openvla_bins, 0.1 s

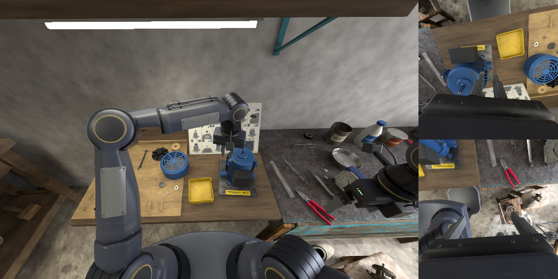R 373 181 383, 0 69 73, 100 -3 2, 104. L 72 59 593, 0 69 72, -98 -16 15, 21. Base. Camera 1574, 0 -69 -73

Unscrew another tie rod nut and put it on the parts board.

128 128 128 128 128 128 241 130 133 133 129 131 132 49 128 128 128
